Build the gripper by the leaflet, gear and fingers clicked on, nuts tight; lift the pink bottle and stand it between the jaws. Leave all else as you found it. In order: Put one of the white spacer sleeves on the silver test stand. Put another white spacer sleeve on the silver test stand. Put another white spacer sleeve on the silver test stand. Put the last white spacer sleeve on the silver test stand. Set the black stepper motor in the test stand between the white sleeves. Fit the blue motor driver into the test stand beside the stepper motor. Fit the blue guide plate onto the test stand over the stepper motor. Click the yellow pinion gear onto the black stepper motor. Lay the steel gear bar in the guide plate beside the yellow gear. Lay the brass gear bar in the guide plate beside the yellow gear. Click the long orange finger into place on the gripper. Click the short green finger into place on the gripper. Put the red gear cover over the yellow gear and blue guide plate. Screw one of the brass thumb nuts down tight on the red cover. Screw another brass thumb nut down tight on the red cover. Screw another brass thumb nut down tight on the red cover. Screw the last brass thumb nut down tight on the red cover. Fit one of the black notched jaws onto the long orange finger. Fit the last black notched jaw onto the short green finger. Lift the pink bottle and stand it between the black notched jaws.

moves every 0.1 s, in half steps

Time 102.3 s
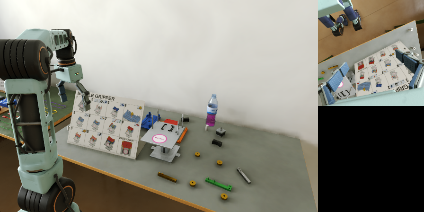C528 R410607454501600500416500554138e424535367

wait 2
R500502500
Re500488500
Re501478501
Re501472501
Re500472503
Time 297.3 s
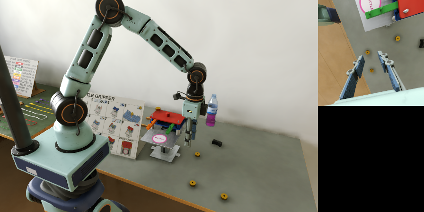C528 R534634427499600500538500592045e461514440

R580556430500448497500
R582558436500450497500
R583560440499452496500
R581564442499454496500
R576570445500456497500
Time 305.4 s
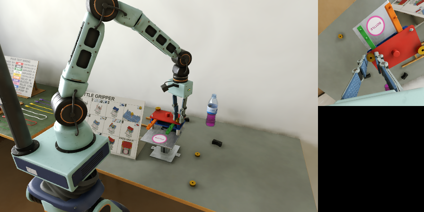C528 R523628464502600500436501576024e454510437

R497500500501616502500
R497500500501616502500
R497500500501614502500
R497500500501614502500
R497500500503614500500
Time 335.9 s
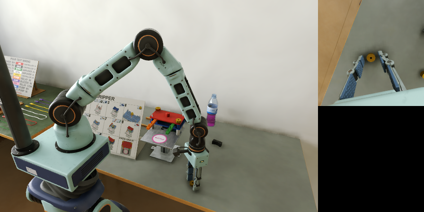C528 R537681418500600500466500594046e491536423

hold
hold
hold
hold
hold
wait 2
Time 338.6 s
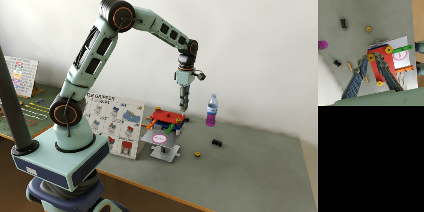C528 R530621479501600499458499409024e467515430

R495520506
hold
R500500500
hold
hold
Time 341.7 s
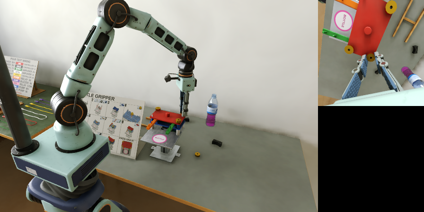C528 R530628480501600500490500599024e461515444

R496506501500616503500
R496506501500614500500
R496506501500612500500e493504517
R497506502501614502500
R497506502501614502500
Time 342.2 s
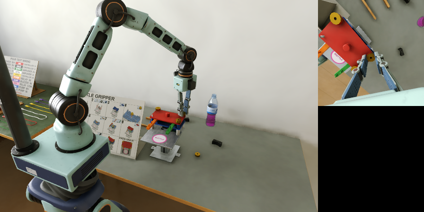C528 R530628480501600500582499558024e458516449

R497506502501614502500
R497506502501614502500
R498506504500614503500
R500506503498612501500
R500506503500610500500
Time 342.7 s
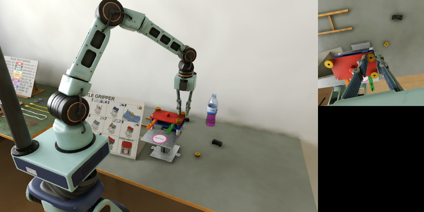C528 R530628480501600500591499458024e455517456

R500506503500600500500
R500506503500582500500
R500506503500548500500
hold
R501506502500504500500
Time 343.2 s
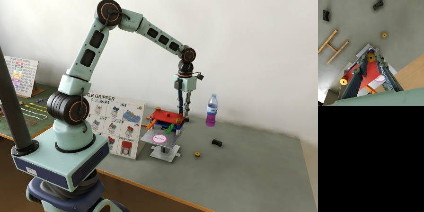C528 R530628480501600500561499420024e453519461

hold
R501500502500500500500
hold
hold
hold
R501504502500468500511
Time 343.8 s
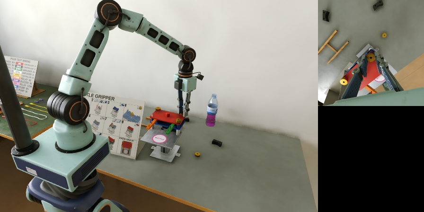C528 R530628480501600500560499420024e453519461

R501506502500432500500
R501506502500406500500
R500502500500392500500
R499500498500388500500
R500500500500388500500
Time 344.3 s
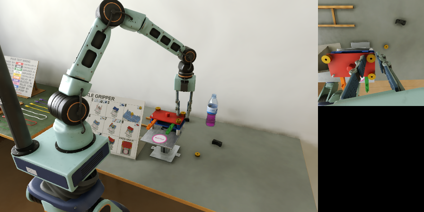C528 R530629480501600500598499482035e456517455

R500500500500386500500
R500498500500388500500
R500500500500386500500
R500500500500388500500
R500500500500386500500
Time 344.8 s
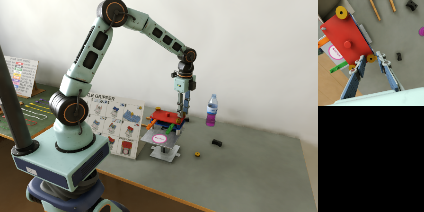C528 R530629480501600500555500584035e459516449

R500500500500386500500
R498500501500388500500
R498500501500388500500
R500500500500386500500
R500500500500386500500
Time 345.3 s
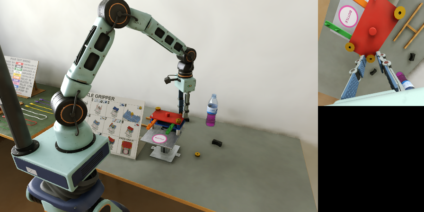C528 R530629480501600500453501588035e462515443

R500500500500388500500
R500500500500388500500e517502473
R500500500500386500500
R502500499500388500500
R500500500500388500500
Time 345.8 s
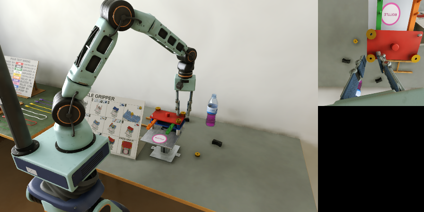C528 R530629480501600500400501502035e466516437

R500500500500386500500
R499500498500384500500
R499500498500388500500
R500500500500388500500
R500500500500388500500
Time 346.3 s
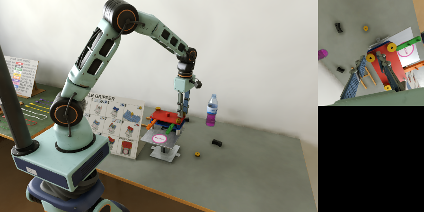C528 R530629480501600500450500413035e469517431

R500500500500402500500
R500500500500426500480
R500500500500486500500
R500500500500548500500
R498500501500590500500
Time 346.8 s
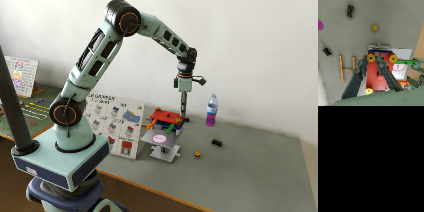C528 R530629480501600500483500401024e471518429

R500500500500608500500
R500500500500614500500
R500500500500614500500
R499500498500614500500
R499502498500612500500
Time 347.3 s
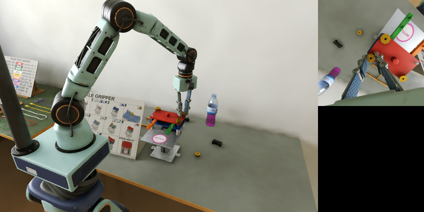C528 R530629480501600500411501455024e467516435

R499502498500616500500
R499502498498614501500e492500516
R499502498498614501500
R499502498500614500500
R497502500500614500500
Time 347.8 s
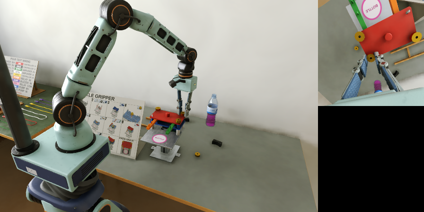C528 R530629480501600500424501565024e464516441

R497502500501614502500
R497502500501614502500
R497502500498612501500
R497502500498612501500
R497502500501612502500
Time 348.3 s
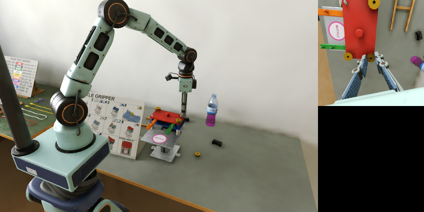C528 R530629480501600500520500598024e460516447

R496502501501614502500
R497502502500612500500
R497502502500612500500
R497502502501614502500
R498502501501614502500
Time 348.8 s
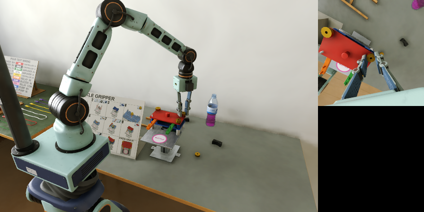C528 R530629480501600500596499530024e457517453

R498502501500612500500
R500502503498614501500
R500502503498612501500e492508523
R500502503500600500500
R500502503500582500500
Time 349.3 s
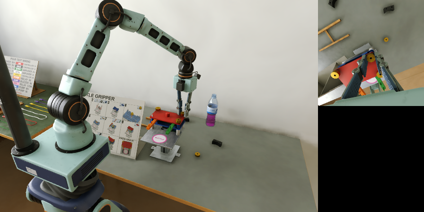C528 R530629480501600500575499434024e454519459

R501502502500548500500
hold
hold
hold
R501502502500466500511
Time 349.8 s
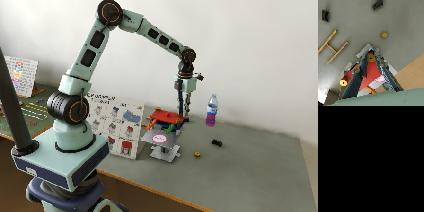C528 R530629480501600500560499420024e453519461

R501502502500430500500
R500502500500406500500
R499498498500394500500
R499498498500388500500
R500500500500386500500
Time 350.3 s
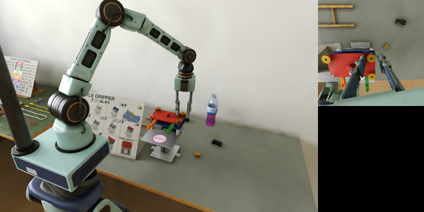C528 R530629480501600499600499493035e456517455

R500500500500388500500
R500500500501386502500
R500500500501386502500
R502500499500386500500
R500500500500386500500
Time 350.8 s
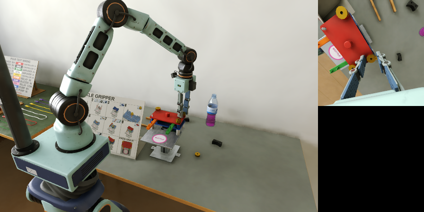C528 R530629480500600499554500584035e459516449

R500500500500388500500
R500500500502388499500
R500500500500386500500
R500500500500386500500
R500500500500386500500
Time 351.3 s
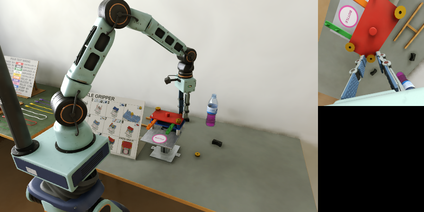C528 R530629480501600500453501588035e462516443

R500500500500386500500
R500500500500388500500
R500500500500386500500
R500500500500388500500e517502473
R500500500500388500500
